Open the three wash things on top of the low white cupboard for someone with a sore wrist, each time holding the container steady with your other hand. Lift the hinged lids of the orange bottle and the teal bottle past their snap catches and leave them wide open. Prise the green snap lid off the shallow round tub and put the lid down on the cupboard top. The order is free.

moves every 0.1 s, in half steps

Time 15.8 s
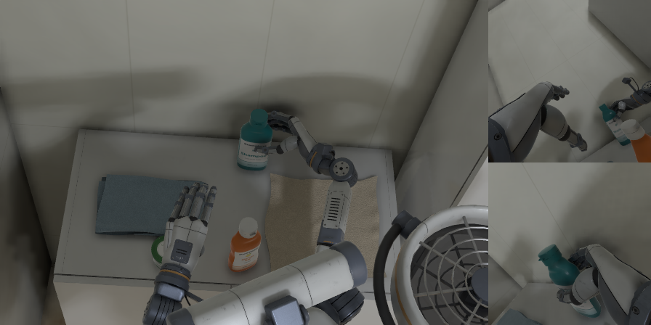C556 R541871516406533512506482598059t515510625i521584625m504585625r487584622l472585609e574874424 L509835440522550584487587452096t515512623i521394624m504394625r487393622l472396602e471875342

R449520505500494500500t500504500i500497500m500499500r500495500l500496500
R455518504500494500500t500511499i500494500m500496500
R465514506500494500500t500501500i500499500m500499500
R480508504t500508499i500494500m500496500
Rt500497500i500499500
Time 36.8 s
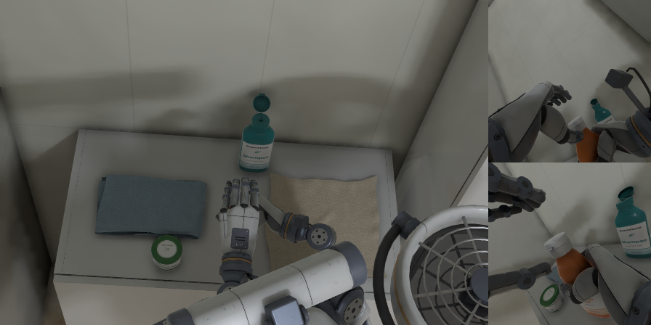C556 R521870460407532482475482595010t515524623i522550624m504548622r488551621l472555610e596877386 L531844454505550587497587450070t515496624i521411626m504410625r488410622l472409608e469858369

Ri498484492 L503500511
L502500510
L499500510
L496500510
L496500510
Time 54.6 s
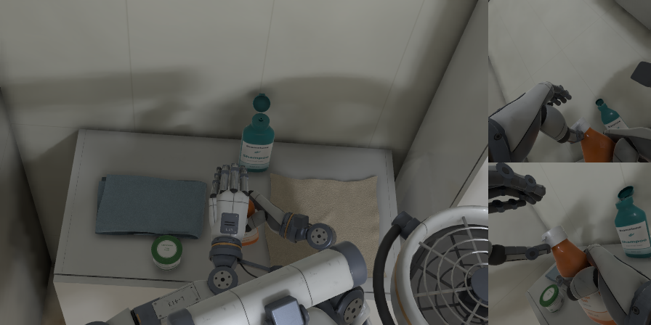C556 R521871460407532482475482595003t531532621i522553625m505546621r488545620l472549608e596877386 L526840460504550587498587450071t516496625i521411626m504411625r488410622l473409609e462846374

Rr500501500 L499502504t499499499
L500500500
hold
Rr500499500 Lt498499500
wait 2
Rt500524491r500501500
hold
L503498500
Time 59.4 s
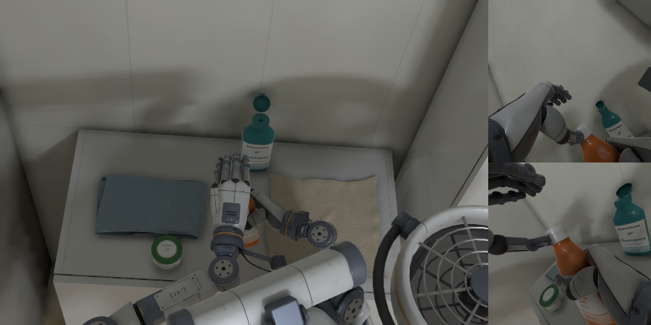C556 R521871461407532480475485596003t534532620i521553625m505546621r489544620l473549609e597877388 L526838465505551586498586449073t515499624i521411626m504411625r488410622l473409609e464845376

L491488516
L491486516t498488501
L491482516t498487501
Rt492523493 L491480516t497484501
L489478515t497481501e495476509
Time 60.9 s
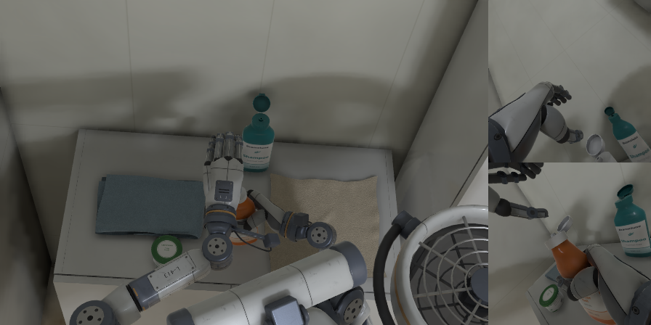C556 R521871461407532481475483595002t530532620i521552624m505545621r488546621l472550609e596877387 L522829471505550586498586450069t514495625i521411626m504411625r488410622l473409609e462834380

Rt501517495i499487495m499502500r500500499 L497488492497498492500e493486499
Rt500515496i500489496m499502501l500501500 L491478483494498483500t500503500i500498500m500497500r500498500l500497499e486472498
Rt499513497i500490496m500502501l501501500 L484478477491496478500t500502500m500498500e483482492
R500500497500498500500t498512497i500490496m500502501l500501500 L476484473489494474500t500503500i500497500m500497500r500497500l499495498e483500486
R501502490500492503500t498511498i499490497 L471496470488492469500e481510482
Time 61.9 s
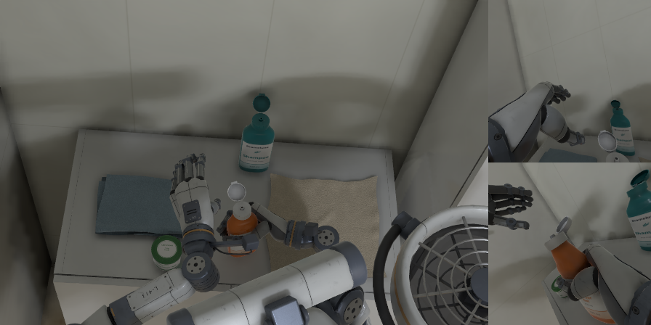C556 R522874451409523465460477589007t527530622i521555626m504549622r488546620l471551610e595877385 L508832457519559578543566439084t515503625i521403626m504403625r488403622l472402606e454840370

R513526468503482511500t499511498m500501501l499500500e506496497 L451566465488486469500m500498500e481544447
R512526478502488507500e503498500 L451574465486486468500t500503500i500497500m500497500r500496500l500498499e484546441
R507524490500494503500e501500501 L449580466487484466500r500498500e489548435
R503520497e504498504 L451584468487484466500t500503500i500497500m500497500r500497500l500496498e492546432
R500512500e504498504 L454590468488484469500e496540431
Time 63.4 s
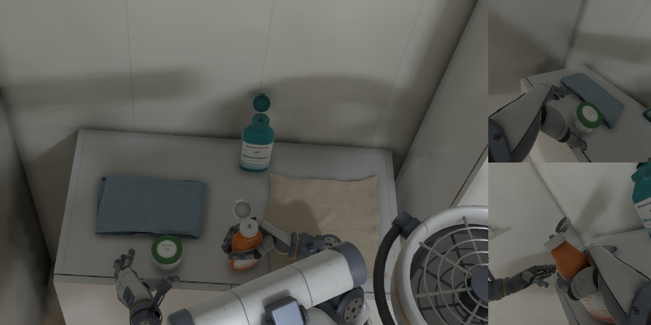C556 R525880446412518457453473584008t527530622i521555626m504550623r488546620l469552610e597877384 L482888436539558571588500452096t515512623i521396625m504394625r487393622l472395602e452863331

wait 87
Rt499511497i499488496l500499499
hold
hold
hold
hold
hold
hold
hold
hold
hold
hold
hold
hold
hold
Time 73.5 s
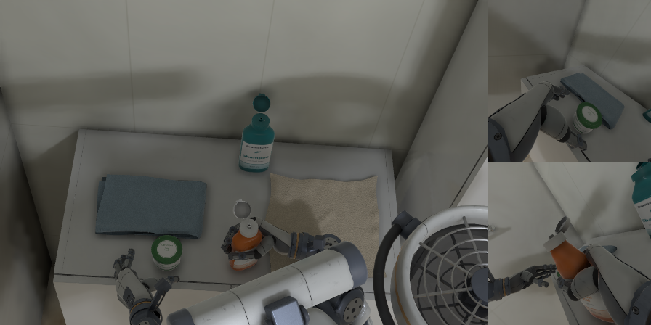C556 R525880446412518457453473584008t527530622i521555626m504550623r488546620l469551609e597877384 L482888436539558572588500452096t515512623i521396625m504394625r487393622l472395602e452863331

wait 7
Ri499487495l501499500
hold
hold
hold
hold
hold
hold
R500500500
hold
hold
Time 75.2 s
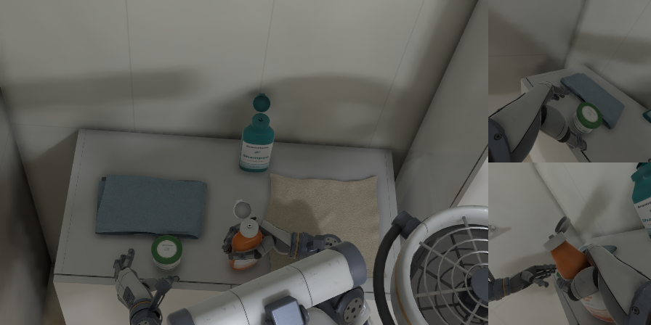C556 R525880446412518457453474584007t526530622i522554625m504550623r488546620l470551609e597877384 L482888436539558572588500452096t515512623i521396625m504394625r487393622l472395602e452863331

hold
R500500500
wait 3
Rt500508498i499492497
Rt500503500i499497499l500499500
Rt500499500i500501500m500501500r500501500l500501500
Rt500497500i500503500m500504500r500504500l500502500
Rt500496499i501504499m500506500r500506500l500505500
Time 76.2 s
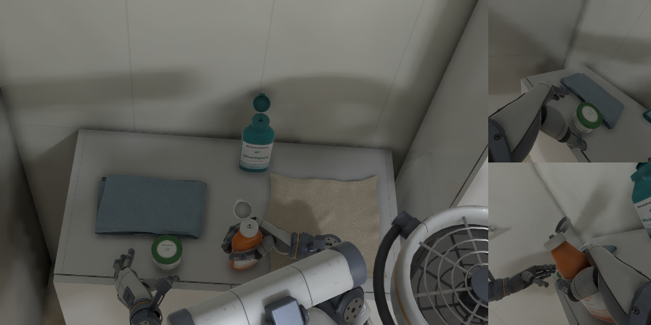C556 R525880446412518457453474584013t526527622i521557626m504552623r488549620l470553610e597877384 L482888436539558572588500452096t515512623i521396625m504394625r487393622l472395602e452863331

Rt494483501i500524499m500520501r499523501l501527499
Rt492471502i500533499m500532502r499536502l502528501
Rt491479502i499528500r500530502l502529499
Rt494492501i499513500m500519501l502514499
Rr500509499l502506499
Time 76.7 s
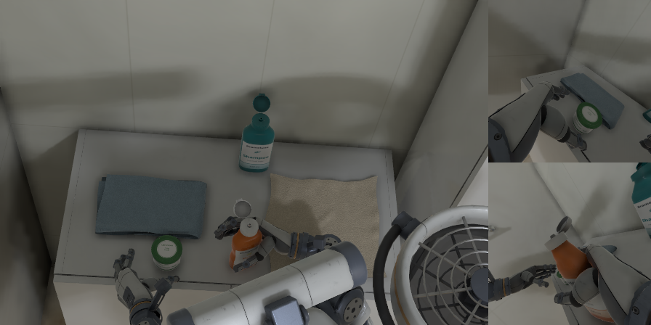C556 R525880446412518457453474584071t516503625i521590625m504587625r488585622l471588609e597877384 L482888436539558572588500452096t515512623i521396625m504394625r487393622l472395602e452863331

Rl501503499
Rt499501500i500499500l501503499
R504500501r500501500
R521500506
R543498513500502500500
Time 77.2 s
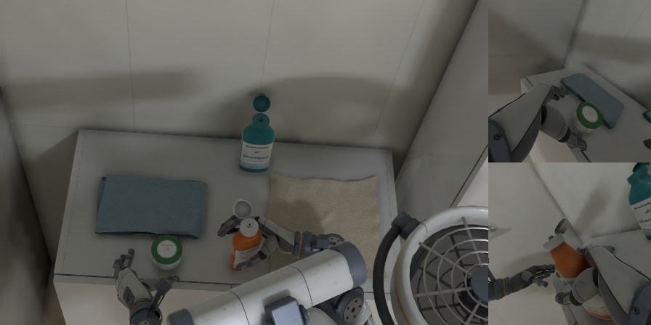C556 R528880447412518457453474584070t515504625i521589625m504589626r487590622l473592608e598876385 L482888436539558572588500452096t515512623i521396625m504394625r487393622l472395602e452863331

R555494521
R558490526
R559486533
R558478538t500499500i500502500m500502500r500502500l500501500
R545458542501498493500
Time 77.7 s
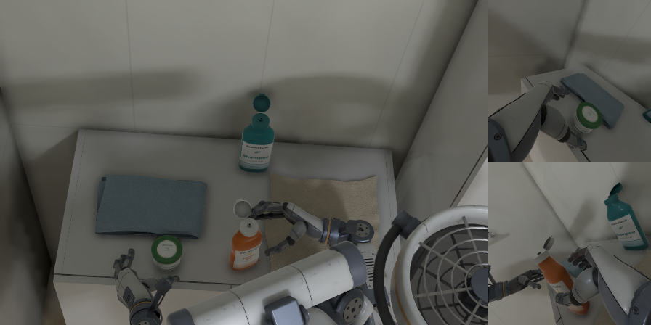C556 R543876455412519457454474585071t515504625i521590625m504590626r487591622l473592608e603873390 L482888436539558572588500452096t515512623i521396625m504394625r487393622l472395602e452863331

R530436544502496486500t500496500i500504500m500505500r500504500l500503499
R514412541503496479500
R495400531505496474500t500494500i500506500m500506500r500506500l499506498
R471398517506494470500e549438565
R448404500506492467500t500494500i500506500m500506500r500506500l499505498e542430569
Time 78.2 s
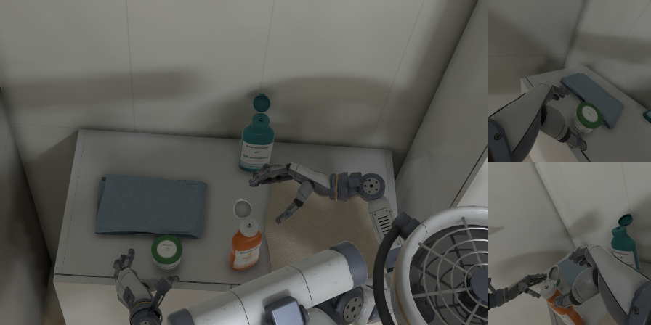C556 R542852463421541454444482581085t515497625i521597625m504597626r487598622l472596607e615861406 L482888436539558572588500452096t515512623i521396625m504394625r487393622l472395602e452863331

R427426484505492469500e529430568
R413448476505494472500t500495500i500504500m500505500r500505500l500505497e517430573
R400468472505494474500e504424581
R397484475505496477500t500496499i500503499m500504499r500504500l500503498e494412582
R403498478504498481500l500501500e487400578
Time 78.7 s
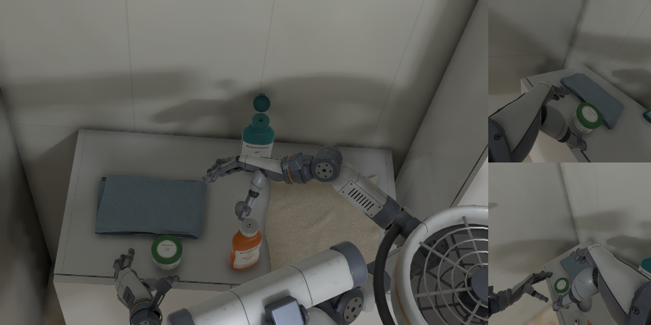C556 R520842457436559451435494576096t515491624i521602625m504603626r487604622l472602603e619840427 L482887436538558572588500452096t515512623i521396625m504394625r487393622l472395602e452863331

R412508483505498486500e476392573 L500502500
R423512489504498487500t500499499i500502499m500502500r500502500l500501500
R436510495504500490500t500499500i500502500l500502499
R442512498503500491500i500501500e439366539
R445514498501500493500t500499500i500501500e432408532
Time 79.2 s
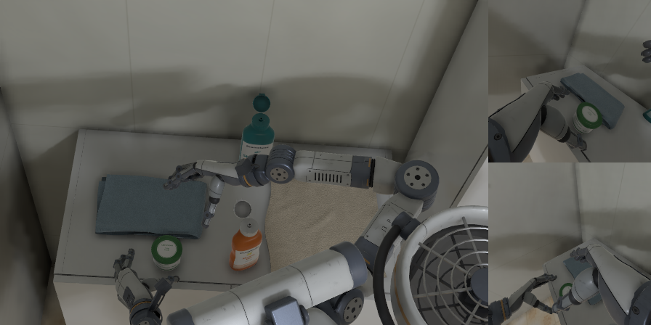C556 R499845452446568451432500574096t515488623i521606624m504606625r487607622l472604602e608804443 L482888436539558572588500452096t515512623i521396625m504394625r487393622l472395602e452863331

R448514498501500496500t500499500e433432525
R463508498501500499500e451458514
R484502499e476480505
Re497496500
hold
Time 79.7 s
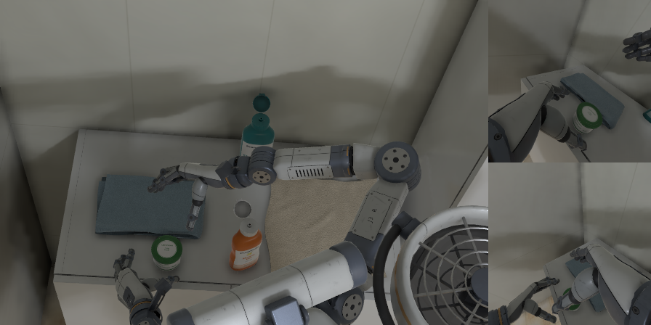C556 R492847452447569451432501573096t515488623i521606624m504606625r487607622l472604602e598794447 L482888436539558572588500452096t515512623i521396625m504394625r487393622l472395602e452863331

hold
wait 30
Li501498500r500508501l500502501
Li502498500m501500500r500538496l502520507
Li502499500m502500500r502563470l506551498
Lm502500500r503553450l508562471
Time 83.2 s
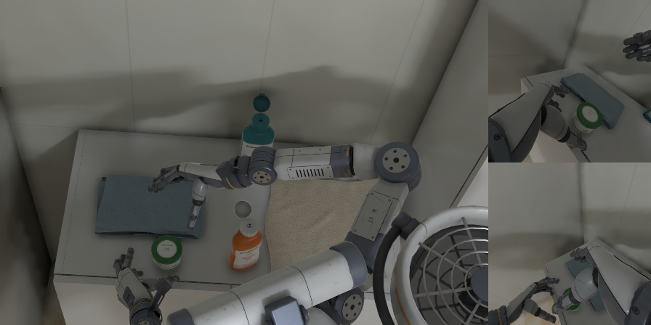C556 R492847452447569451432501574096t515488623i521606624m504606625r487607622l472604602e598794447 L482888436539558572588500452096t515512623i523394624m505394625r488448605l476434607e452863331

Lr502526455l505541452
Lr501505476l502514462
Ll500499485
Ll501500497
Lr500500498l501500498
Lr500500498l500500498
Lr500500498
hold
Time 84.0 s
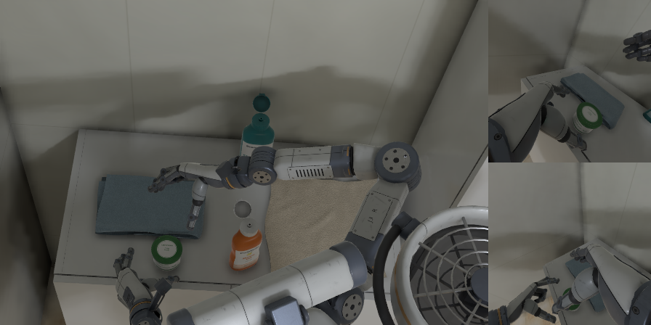C556 R492847452447569451432501574096t515488623i521606624m504606625r487607622l472604602e598794447 L482888436539558572588500452096t515512623i523394624m506394625r490461568l479461561e452863331

Ri499499500m500494501r501498500 Lr500499499l500499499
Ri497499500m500467495r500480501l500492504
Ri495500500m501444473r501448487l503464506 Lr500499499
Ri495500500m502449456r502438457l507439486
Ri497500500m502473460r503459447l506447460
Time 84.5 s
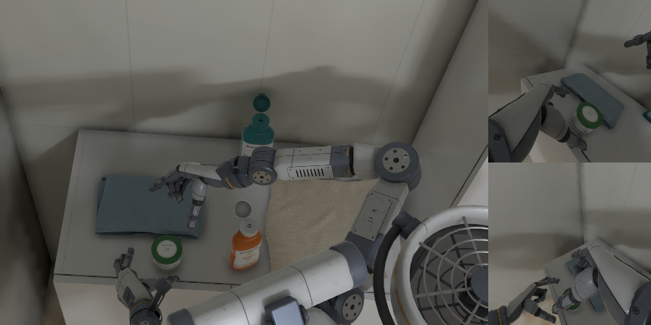C556 R492847452447569451432501574076t515488623i517606624m505551600r488554607l475565607e598794447 L482888436539558572588500452096t515512623i523394624m506394625r490460567l479461560e452863331

Rm501492478r502486461l504474455
Rl501496474
Rm500500495r500500495l500500492
Rl501500498
Rl500500498
hold
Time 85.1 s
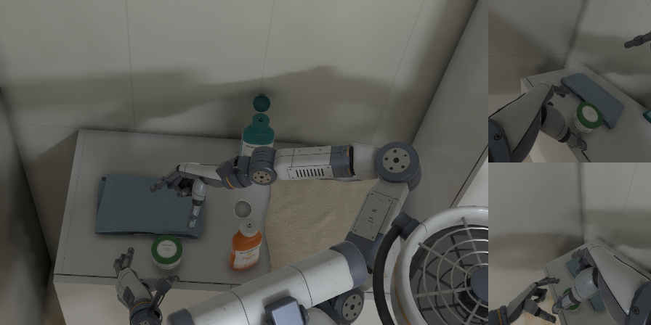C556 R492847452447569451432501574072t515488623i515605624m506544575r490540566l479539562e598794447 L482888436539558572588500452096t515512623i523394624m506394625r490460566l479461560e452863331

Rl500500498
hold
Rl500500498
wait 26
L501502501t500498501i501502501m500501500
L505518513t500491501i501507501m500512500
L511536526500502500500i500511501
L520540538t500493501m500504500
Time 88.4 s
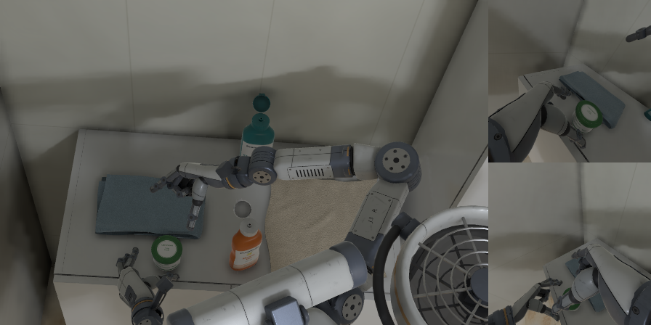C556 R492847452447569451432501574072t515488623i515605624m506544575r490540566l478539560e598794447 L483891439539558571588500452088t515506624i524402627m506403626r490460566l479461560e454865333

L527536544t500490502i500501500m500500501r500500499l500500499
L525528540t500501499i500499499m500503500l500501500e527514541
L518518530t500502498i500502499m500504499
L509508517t500501499i500501499m500503499
Lt500495501i500501501m500503500
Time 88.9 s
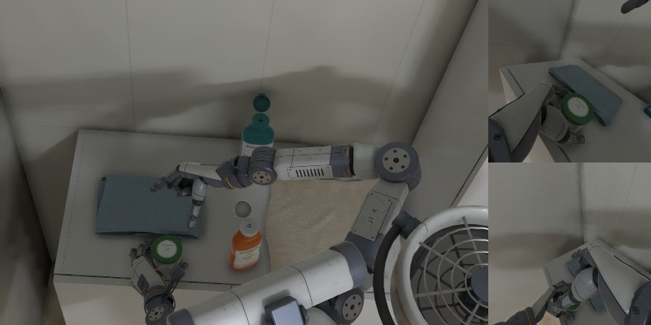C556 R492847452447569451432501574072t515488623i515605624m506544575r490540566l478539560e598794447 L489898448539558571587500451080t515502624i524406625m506406625r490460566l478461560e460869342

Lt501478501i500509501m500511500r500500498l501499498
Lt500495500i500504500m500503500r500499500l501499500
Lt501486500i500508500m500506500r500500498l500499498
Lt501474495i499514499m500513498r500500497l500500497
Lt503461490i499522498m500521496r500500497
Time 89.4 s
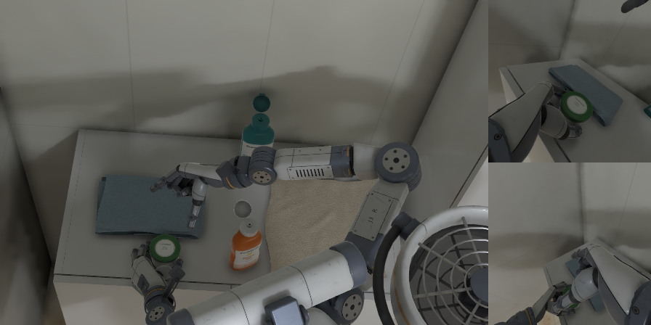C556 R492847452447569451432501574072t515488623i515605624m506544575r490540566l478539560e598794447 L489898448539558571587500452057t515486625i523414626m506414625r490460563l479460557e460869342

L500500500i499520497m500520495r500500497l501499498
Lt503461487i498525496m500526494r500500497l501499498
Ll501499498
Lm499524494r500500497l500500498
Lt504458487i498522496m499522495l500500498
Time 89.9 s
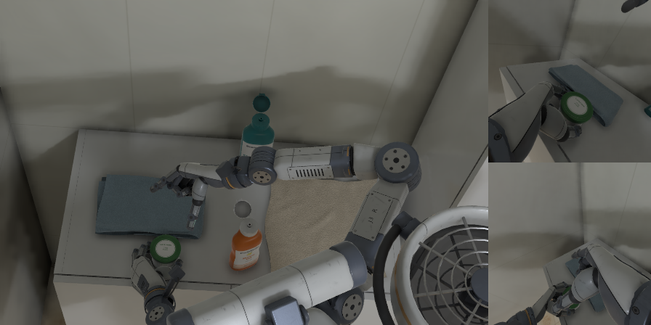C556 R492847452447569451432501574072t515488623i515605624m506544575r490540566l478539560e598794447 L489898448539558571587500452054t515487625i523417626m506417625r490460559l479459554e460869342

R499502499t500501500i500499500 L500496500
R494510495t500506502i500494502m500500499r500500499 L497480497500502500500r500499498l500499498
R490520490t500503501i500498501m500499500r500501500 L493458493500506500500
R487524488501500499500r500501500 L483434486500514500500
R484526488t500502500i500501499r500500501 L474420481500522500500r499499499e433438484
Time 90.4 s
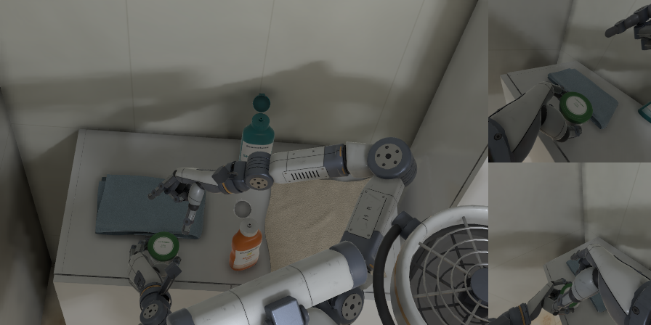C556 R490851450448570451432501573066t515491624i515600625m506543574r490541566l478539560e593790447 L487890446543559569585500447054t515487625i523417625m505417625r490459557l478459551e455865340

R484524488t500507502i500496501m500500499r500500499 L468418478500526500500e429426480
R488522489t500503500i500499500m500501500r500499500 L470428480500526500500e438426475
R491516492t500505501i500498500m500500499r500500499 L475444482500520500500r500498500e457440479
R493514493t500511502i500492501m500500497r500500497l501501498 L484462488500514500500e473458485
Rt500501500i500504499m501500500r500501500l501500500 L491480495e486478492
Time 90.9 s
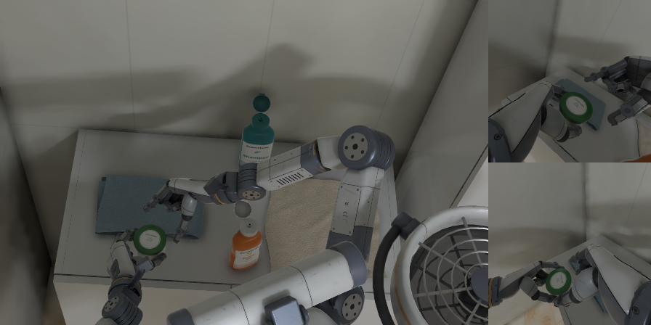C556 R487856447448570451432501573053t515499626i516590628m506543573r490540565l479539559e579779446 L480873441555559559573500431054t515487625i523417625m505417625r490457556l478459551e441848335

Rt500506501i499500500m500500499r500500499l500500499 Le496494496
Rt500512500i500494500m500500497r500500497l500500497
R500500500t500515501i500488501r500500497l501500497
Rt500493499i500509498m500500502r500500502l500500502
Rt500483498i500516497m500500504r500500502l500500503
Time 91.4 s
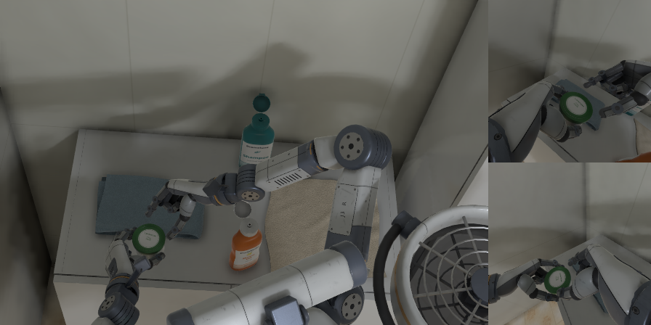C556 R487856447448570451432501573038t515511627i515584628m506543570r490540563l479539557e578779446 L480873441556559559572500431054t515487625i523417625m505417625r490457556l478459551e441847335

Rr500500502
Rr500500502
hold
hold
R495504487503500500500
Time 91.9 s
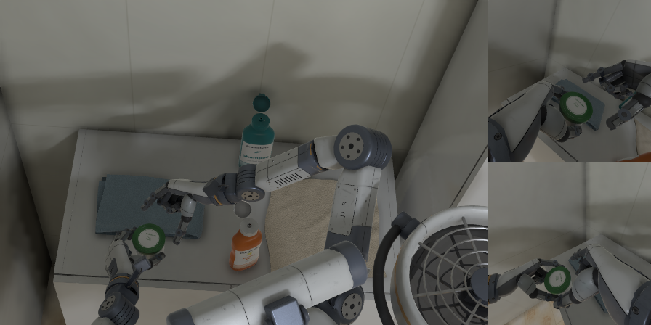C556 R487856447448570451432501574062t515495625i515599625m506543574r490540566l479539559e578779446 L480873441556559559572500431054t515487625i523417625m505417625r490457556l478459551e441847335

R489508479506502500500
R481518479507502498500 L499498499
R480528481
R482530484
R485522489
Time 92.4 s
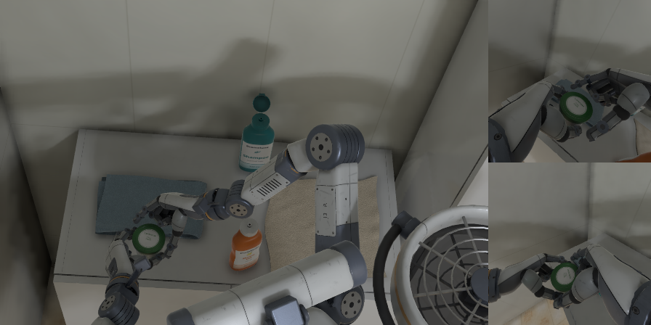C556 R482863442448572454433500574062t515495625i515599625m506543574r490540566l479539559e565776445 L480872441556559559572500431054t515487625i523417625m505417625r490457556l478459551e441847335

R491512495
hold
Lt503458487
Rt500505500i500494500
Rt500511500i500488500
Ri500488500
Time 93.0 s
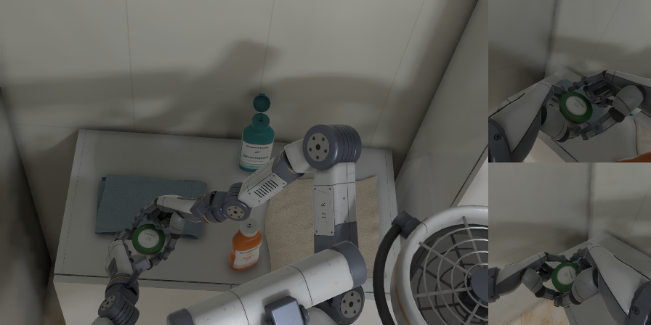C556 R482864441448572454433499574053t515500625i515592626m506543574r490540566l479539559e564778446 L480872441556559559572500431054t515487625i523417625m505417625r490457556l478459551e441847335

Rt500509500i500489500
Rt500510500i500502500
Rt500505500i500493500
Rt501520498i502476498m500500498r500500497l500500498
R500500500t502534494i503458492m500500497
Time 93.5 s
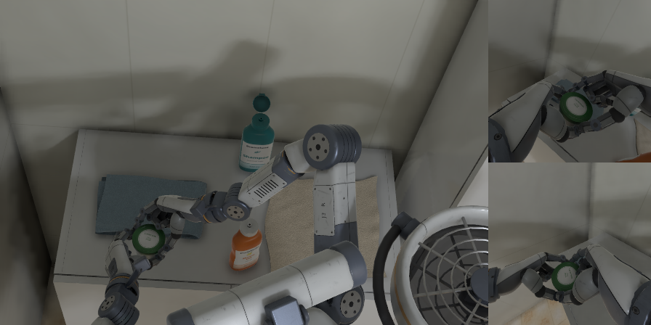C556 R482864441448572454433499574043t515507625i515588625m506543573r490540566l479539559e564778446 L480872441556559559572500431054t514487625i523418625m505417625r490457556l478459551e441847335

Rt503541491i504455489m500500497r500500497l501500497
Rt503543490i505454488m500500497r500500497
Rm500500497r500500497l501501498
Rm500500497r500500497l501501498
Rm500500497r500500497l500500498
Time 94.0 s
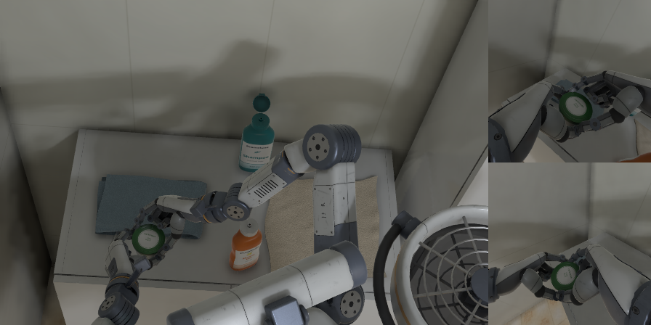C556 R482864442448572454434500575042t516509625i518587626m506544568r490540561l479540555e563778446 L480872441555559559573500431054t514487625i523418625m505417625r490457556l478459551e441847335

Rm500500497l500500498
Rm500500497r500501497l500500498
R499498499
Rt503542490m500501498l500501498
Rt504542490m500501498r499501499
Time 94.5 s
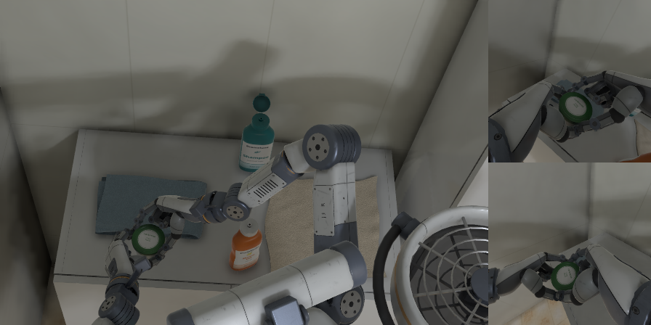C556 R482864441448572454434500575042t515509625i519587626m506544564r491541557l479541552e563777446 L480872441555559559573501431054t514487625i523418625m505417625r490457556l478459551e441848335

L500500500500502500500
hold
Rr500501499l500501500
R500496500499498499500
R497494500494498495500e516504504
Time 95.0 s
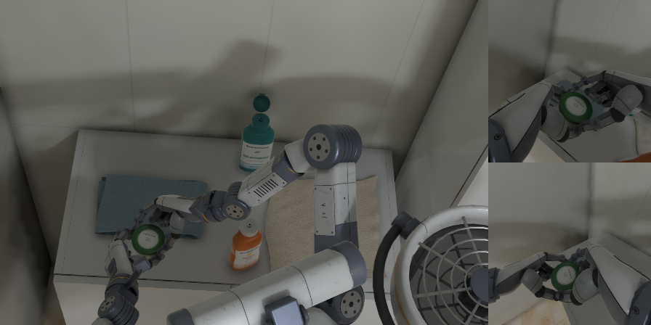C556 R482863441449572453433501574042t516509625i519587626m506545563r490542556l478542551e564777446 L480872441556559559572501431054t515487625i523418625m505417625r490457556l478459551e441847335

R497492500491500492500e520506505
R499490501491500492500t506542490r500501500e521504503
R499488501491500492500
R497486500490500493500
R497484500490500493500 L500506500
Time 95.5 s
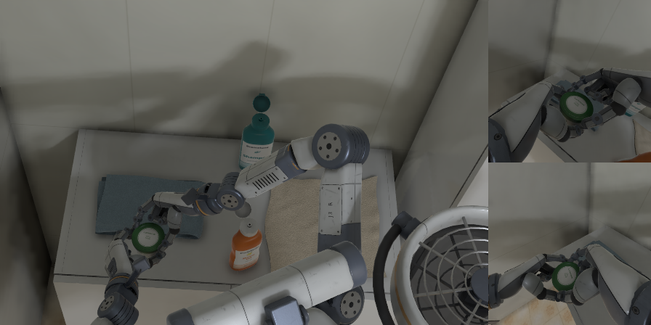C556 R481861442454571447434513574042t513509625i519587626m506545563r490543556l478542551e568779446 L480872441556558559572501431054t518487625i523418625m505418625r490457556l478459551e441847335

R500484500491500495500t510542490
R503490500494500495500
R500490500
R500490500500500500500
R501490501503500503500
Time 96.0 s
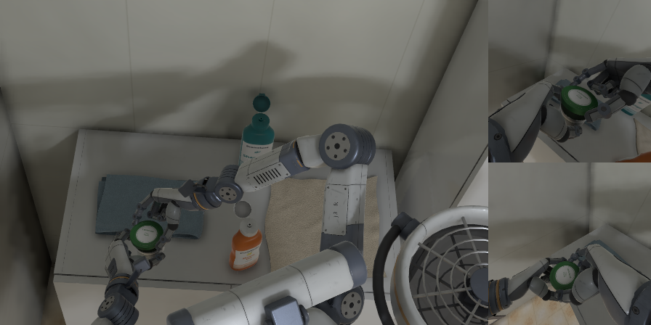C556 R481858441456571445434516573043t519508625i520587626m506545563r490543556l478542551e571778446 L480873441556559559572501431054t516487625i523418625m505418625r490457556l478459551e441847335

R503492500504500504500 Lt501457487m501521494
R501492499506500505500
R501492499506500505500
R500496500506500505500
R500498500507500504500
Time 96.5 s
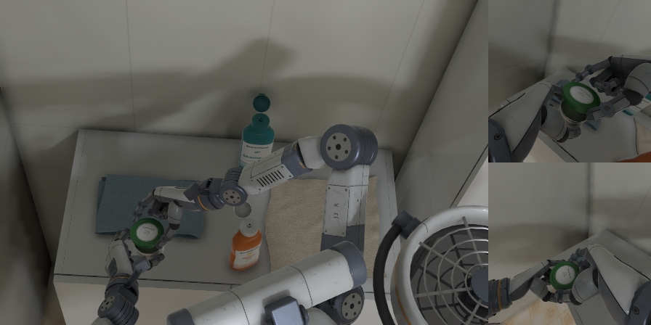C556 R482856442452572449434509574043t519508625i520587626m506545563r490543556l478542551e571776445 L480873441556559559572501431054t513487625i523418625m506417625r490457556l478459551e441847335

hold
R501498499500500500500
Lt506458487
R500500500
hold
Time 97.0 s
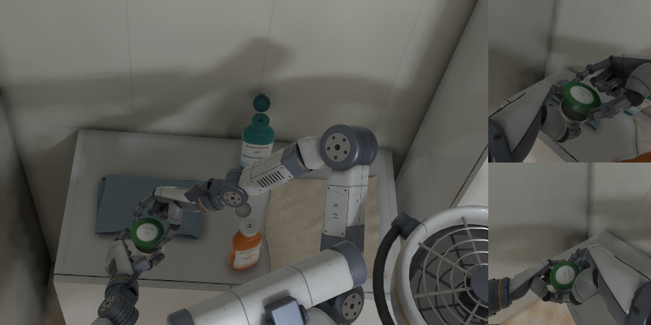C556 R482856441452572449433508574043t519508625i520587626m506545563r490543556l478542551e570775444 L480873441556559559572501431054t514487625i524418625m506417625r490457556l478459551e441847335

hold
R500502500
R500504500
hold
hold
hold
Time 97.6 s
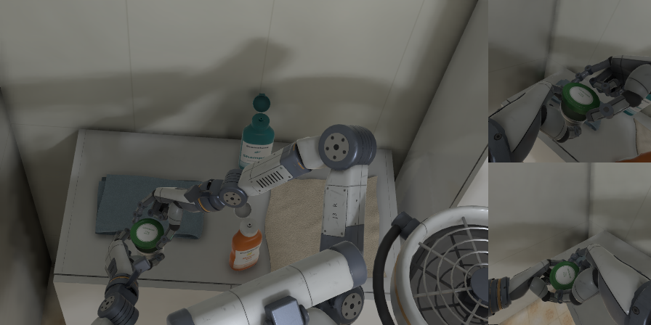C556 R482856441452572449433508574043t519508625i520587626m506545563r490543556l478542551e570775444 L480873441556559559572501431054t514487625i524418625m506417625r490457556l478459551e441847335

R512504522 L504520498500494500500
R524512547 L507542498500488500500
R535520568503502500500 L517558511500480500500e539556511
R544524579504504498500 L528566523500476500500t506457487e555566526
R553530584504508498500 L535568527500476500500e562566530
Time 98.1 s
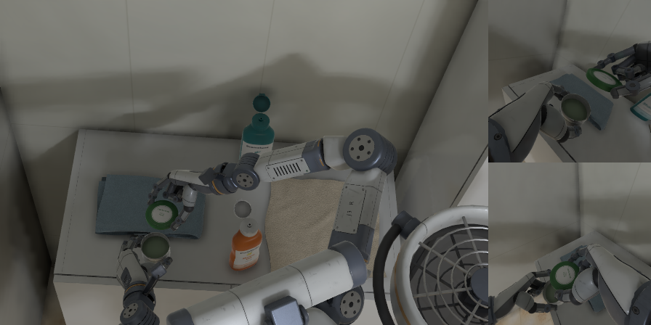C556 R490861458451573452435507576043t519508625i520587626m506545563r490543556l478542551e583788450 L484886444546559566582500443054t515487625i524418625m506417625r490457556l478459551e449859337

R561534584503512500500t505543489 L532560524500478500500e562556528
R565538574503514500500 L523548516500484500500e549538518
R569544570504518498500 L515540511500490500500e534526510
R574548561506524497500 L506530505e520516505
R577554550506528497500 L501520501e508508500
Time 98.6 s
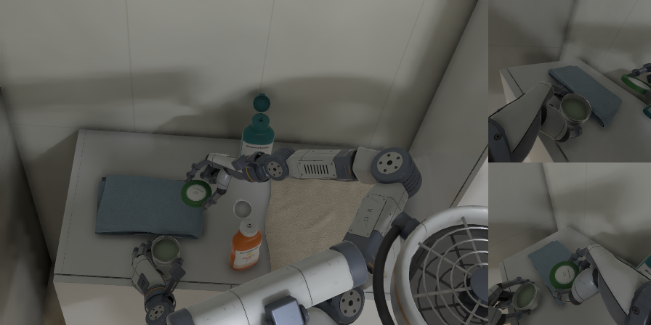C556 R509873477445575464450505587042t522508625i519587626m506545563r490543556l478542551e599802448 L488897448539559571587501452054t516487625i523418625m506418625r490457556l478459551e460869342

R578558540506530500500t501542490 L500510500e503502500
R578566531506530500500
R570572524507530498500
R557572518506526497500
R544568511506520497500 L499500499
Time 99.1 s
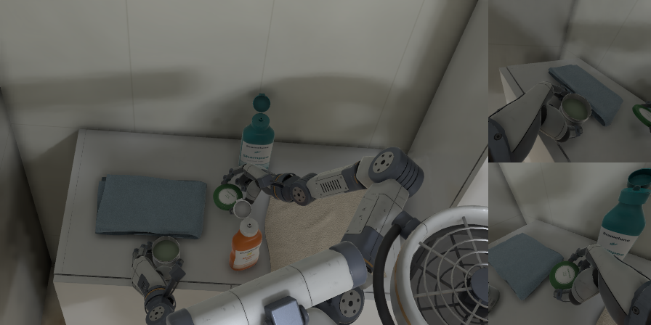C556 R527892485439577483474501597042t521508625i519587626m506545563r490543556l478542551e599802448 L489898448539559571587501451054t517487625i523418625m506418625r490457556l478459551e461869342

R529556507504514498500 Lt502457487m499521494
R511540502t500542490
R501528501500502500500
R499514501
hold
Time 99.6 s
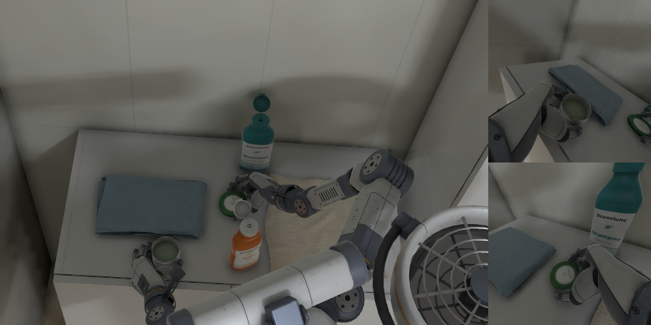C556 R529900486438577487479500598042t520508625i519587626m506545563r490543556l478542551e596808451 L489898448539559571587501451054t516487625i523418625m506418625r490457556l478459551e461869341

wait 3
Rt501522497i499476497 Lt501477496i500510499m500511498
Rt500499500i500499500 Lt499500500i500501500m500501500
Rt500498500i500502500 Lt500502500i500498500m500498500
Rt500497500i501504500 Lt500503500i500496500m500496500
Rt499489499i500510500m500499503r500499502l500499501 Lt500511499i500489500m500490500r500501502l500501501
